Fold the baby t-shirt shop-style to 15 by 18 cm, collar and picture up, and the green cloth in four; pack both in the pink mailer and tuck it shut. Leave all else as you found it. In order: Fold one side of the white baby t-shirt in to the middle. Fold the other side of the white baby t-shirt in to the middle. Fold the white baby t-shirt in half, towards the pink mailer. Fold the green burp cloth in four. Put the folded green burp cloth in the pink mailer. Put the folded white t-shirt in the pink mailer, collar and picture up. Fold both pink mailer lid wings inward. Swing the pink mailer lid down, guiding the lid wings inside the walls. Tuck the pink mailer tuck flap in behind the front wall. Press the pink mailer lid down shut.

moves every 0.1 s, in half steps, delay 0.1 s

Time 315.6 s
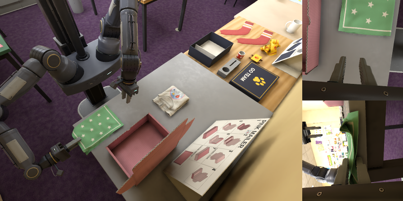C556 R412705326573511567492599493014e330654338 L471674367483597484433500574026e479575443

hold
R500494503
hold
R499498501500500500494
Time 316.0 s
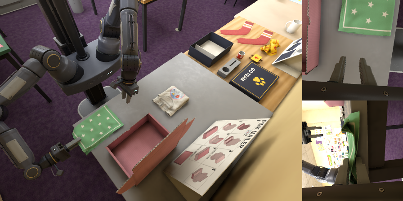C556 R412705326573510567492599493012e330654338 L471674367483597484433500574026e479575443

R501498501
hold
hold
hold
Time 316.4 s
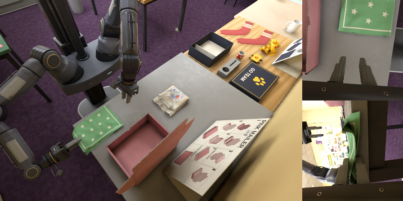C556 R412705326573510567492599493012e330654338 L471674367483597484433500574026e479575443

hold
R499496501496500504500
R496494499489500511500
R490490496483500517500
R487486493482500519500
R489484492483500520500
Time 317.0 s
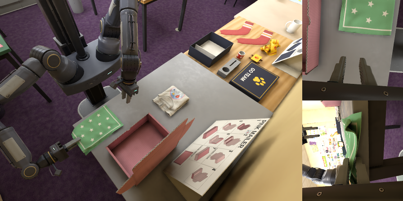C556 R411704325572519566486598487012e329648338 L471674367483597484433500574026e479575443

R491488494482500521500
R494492497485500516500
hold
hold
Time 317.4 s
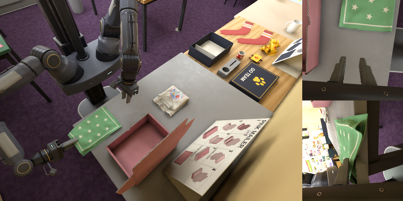C556 R409702323569537563473593475012e328637338 L471674367483597484433500574026e479575443

hold
hold
R497494500493500507500
R494492497489500514500
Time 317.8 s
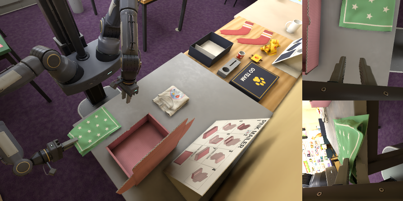C556 R409701323568537563473593475012e328637338 L471674367483597484433500574026e479575443

R491486494486500517500
R489484492485500516500
R487482490483500517500
R487482490483500517500
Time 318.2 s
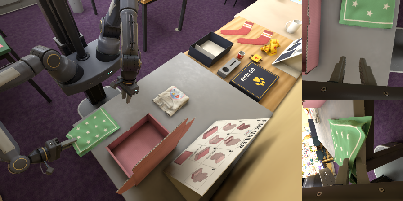C556 R407699322564550559463587466012e329628339 L471674367483597484433500574026e479575443

R489480492485500519500
R489478492486500517500
R489476492485500516500
R489476492485500516500
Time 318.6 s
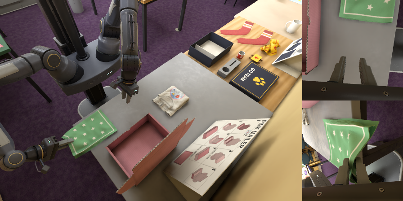C556 R405696319557564552453577457012e330617341 L471674367483597484433500574026e479575443

R491480494485500516500
R494486494486500517500e509466511
R497492500490500510500
R499496501496500504500
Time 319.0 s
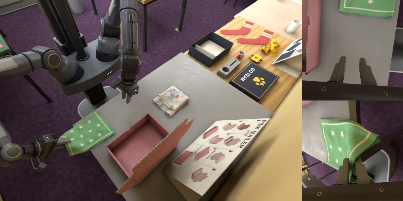C556 R403692317549575545445566449012e332608344 L471674367483597484433500574026e479575443

R500498503
hold
hold
hold
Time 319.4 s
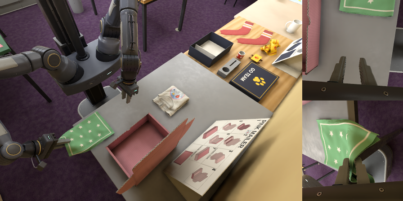C556 R403692317547577543443564448012e332607345 L471674367483597484433500574026e479575443

hold
hold
hold
R497494500496500504500 L502496507494500506500
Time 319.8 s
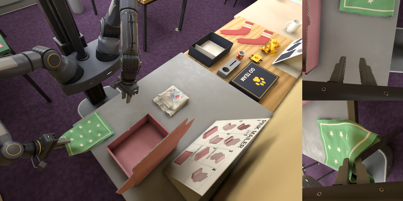C556 R403692317547577543444564448012e332607345 L471674367483597484433500574026e479575443

R493488496492500509500 L507492513490500510500
R490482493487500513500 L516488524487500513500
R487478490487500513500 L519484529489500514500
R484476490490500513500 L523478536487500516500
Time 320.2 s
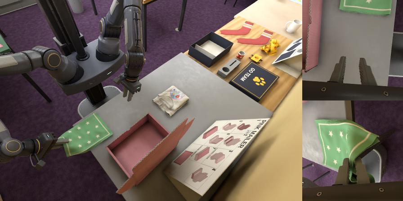C556 R401690316542582538440557444012e333604346 L473672370476595478433500574026e483575448

R486478492490500513500 L525476541487500513500
R489478492489500511500 L526476542487500513500
R490476493490500510500 L526476542487500513500
R490478493492502509500 L525478538489500514500
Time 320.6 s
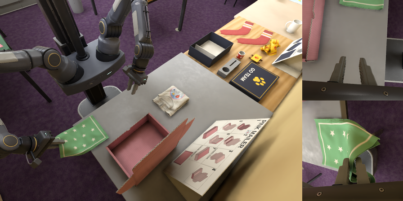C556 R399685313535588532435548440012e335597349 L478668377467590470432500574026e488573460

R490480493492500509500 L522480535489500514500
R493484496490500510500 L516486527489500514500
R496488499492500509500 L510490518487500513500
R497492500494500506500 L506494511
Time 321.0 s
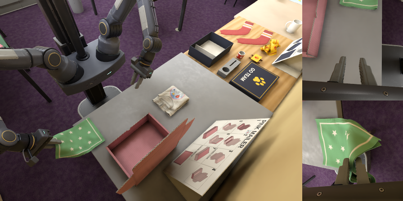C556 R397682312529592526432539438012e337593352 L482664383459583463432500574026e492574470

R499496501 L500496506497500503500
L499498501
hold
hold
hold
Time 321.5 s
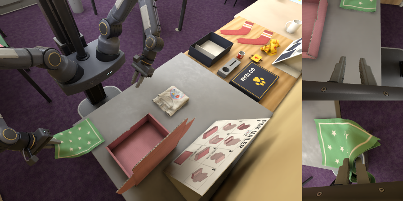C556 R397681312528593525432538437012e338591352 L483664384457581461432500574026e493574472

R503496506492500509500
R507494510483500517500
R514490514481500523500
R517488517481500523500
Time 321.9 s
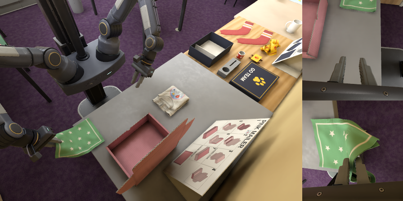C556 R398681313521596518429528435011e340588354 L483664384457581461432500574026e493574472

R522486521479500522500
R524486524479500522500
R524490524480502520500
R524494524482502521500
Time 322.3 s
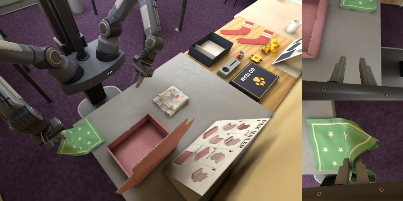C556 R402679316505600504426507433011e347581358 L483664384457581461432500574026e493574472

R524498524482500521500
R524500524481500523500
R523504522481500523500
R526508525481500523500e544506484
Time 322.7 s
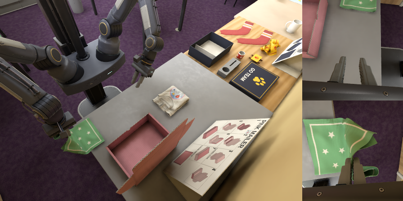C556 R407679321490599491427486433003e355578359 L483664384457581461432500574026e493574472

R527510524480500520500
R526510522480500520500
R524512524481500523500
R523514522481500523500
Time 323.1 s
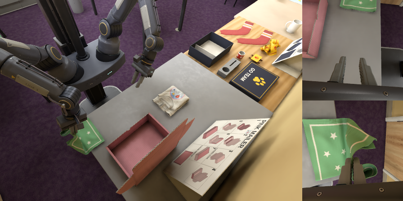C556 R413681325475594477431466437003e365579356 L483664384457581461432500574026e493574472

R522516521480500520500
R522518521482500519500
R523522522483500517500
R522524521483500517500
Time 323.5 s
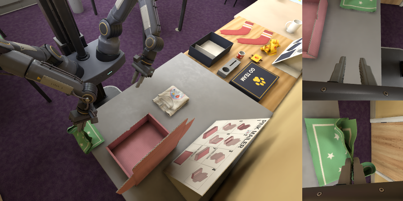C556 R417685330462585465437448443003e379583353 L483664384457581461432500574026e493574472

R520526520483500517500
R517524517485500519500
R513520513485500519500
R507514510485500516500e555534498
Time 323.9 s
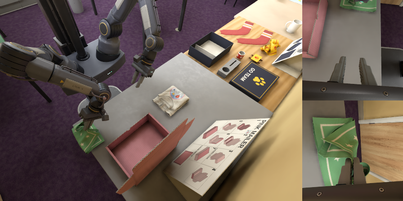C556 R422690333451575456444434449003e394589351 L483664384457581461432500574026e493574472

R501506504490500510500
R499500501
hold
hold
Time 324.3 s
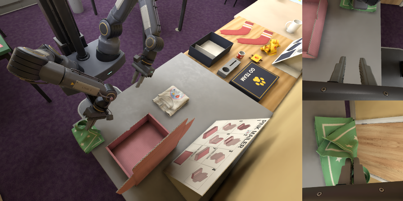C556 R422691334447569452449428453003e401594351 L483664384457581461432500574026e492574472

hold
hold
hold
R497500500
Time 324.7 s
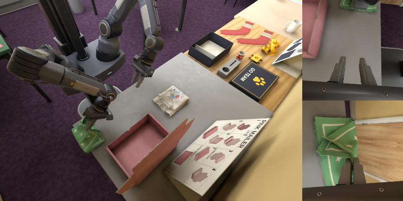C556 R422691334447570452449428453003e401594351 L483664384457581461432500574026e493574472

hold
hold
hold
hold
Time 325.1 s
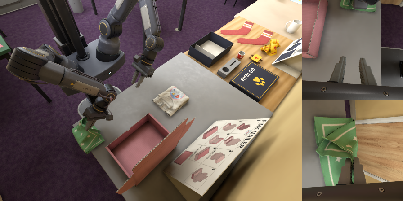C556 R422691334447570452449428453003e401594351 L483664384457581461432500574026e493574472

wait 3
R496498504494508494500
R493498507489516489500
R489500509486520483500
R486500512486520483500
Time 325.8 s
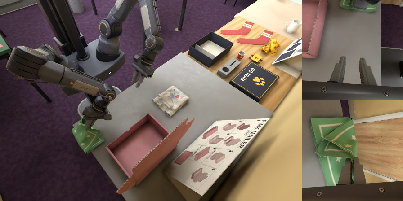C556 R421691334447570452442429461003e401593351 L483664384457581461432500574026e493574472

R485500513486522483500
R486500514487522485500
R487500510487522485500
R490502507487518485500
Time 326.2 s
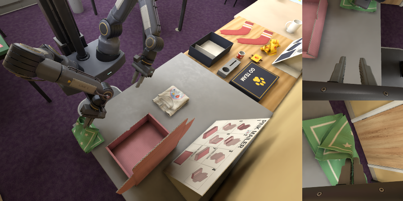C556 R419692337448571453429433477003e399591352 L483664384457581461432500574026e493574472

R494504506
R499508504500500500500
R500516506506494506500
R501520504506492506500
